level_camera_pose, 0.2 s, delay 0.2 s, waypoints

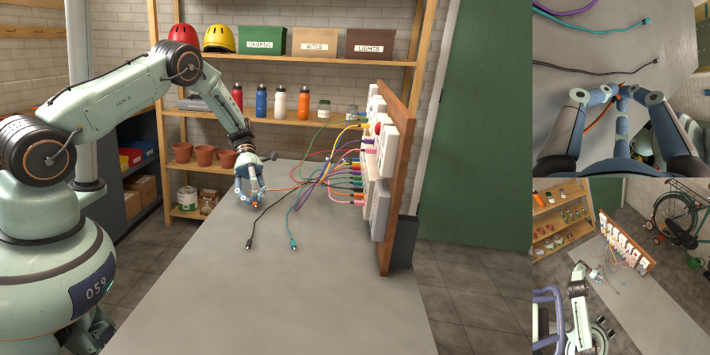R -22 441 955, 20 61 -77, -78 -37 -50, 5, tips 0 -13 146, 4 2 145, -11 8 146. Base. Camera 477, 1 36 93, 100 -3 0
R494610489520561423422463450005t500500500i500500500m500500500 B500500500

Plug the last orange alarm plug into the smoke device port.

R495609489519561423422461450000t500506497i499499499m506494496
